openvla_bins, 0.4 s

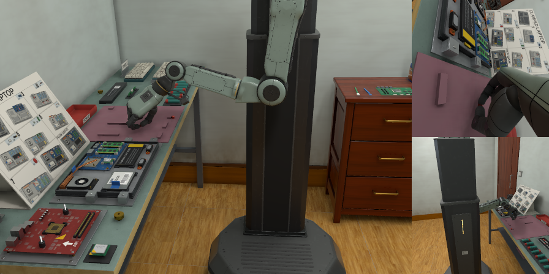R -253 -39 1549, -29 63 72, -76 30 -57, 0, tips 23 42 129, 25 66 131, 8 54 76, -14 52 67. Base. Camera 618, -4 -91 -41

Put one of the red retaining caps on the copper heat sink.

128 132 130 163 115 156 1 128 128 128 128 128 128 128 128 128 128 128 128 128 128 128
